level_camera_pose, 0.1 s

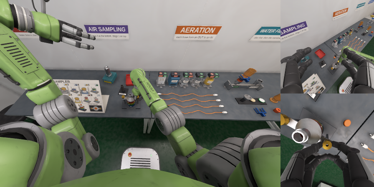R -13 649 409, 1 100 -1, 85 0 53, 18, tips 18 -17 146, 18 17 147, -18 5 143, -18 -5 143. L -235 190 418, 56 57 60, 73 0 -68, 85, tips 18 50 147, 18 -50 147, -18 -50 147, -18 50 147. Base. Camera 785, 0 82 57, 100 0 0
R497662352501600499585500553018t500500500i500500500m500500500r500500500 L441547354556557560573500432085t500500500i500500500m500500500r500500500 B500500500

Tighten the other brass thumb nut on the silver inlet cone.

R497662352500600499585500553022t500498500i500502500m500502500r500498500 L441547355556557560573500432085r500501500
